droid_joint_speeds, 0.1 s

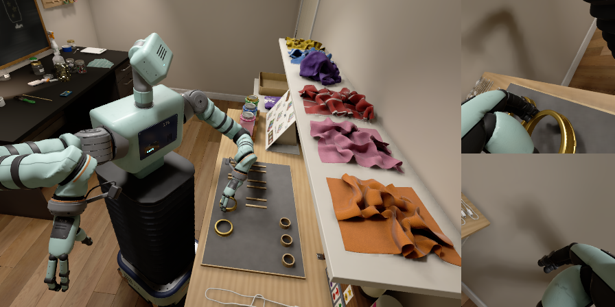R joints 113 117 -85 127 -145 125 -135, 359 -461 320, 0 0 -100, 50 -87 0, 81, tips 13 -10 103, 18 89 104, 3 90 105. L joints 36 42 -35 120 96 -90 4, 379 83 47, 0 -1 -100, -13 99 -1, 68, tips 12 2 105, 17 -78 105, 3 -79 105. Torso joints 255. Base. Camera 759 -533 852, -42 67 -61, 81 58 7

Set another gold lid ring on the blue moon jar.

[0.00, 0.00, 0.00, 0.00, 0.00, 0.00, -0.01, 0.00, 0.000, 0.000, 0.000, 0.000, 0.000, 0.000, 0.000, 0.000, 0.000, -0.32, 0.64, 0.56, 0.36, 0.41, 0.08, 0.09, 0.35, 0.000, 0.000, 0.000, 0.000, 0.000, 0.000, 0.000, 0.000, 0.000, -0.001, 0.000, 0.000, 0.00]
